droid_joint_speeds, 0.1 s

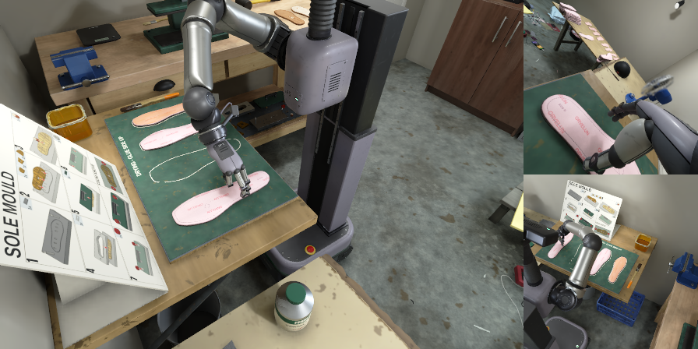R joints 125 3 54 88 -16 -36 -51, 425 180 56, -3 0 -100, -6 100 0, 70, tips 12 -2 105, 20 81 105, 6 80 105, -9 34 55. Torso joints 703. Base. Camera 642 639 597, -37 -59 -72, -84 54 0

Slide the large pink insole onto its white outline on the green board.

[-0.20, 0.01, -0.04, 0.01, -0.07, 0.09, -0.16, 0.13, 0.000, 0.000, 0.000, 0.000, 0.000, 0.000, 0.000, 0.000, 0.000, 0.000, 0.000, 0.000, -0.001, 0.000, 0.000, 0.00]
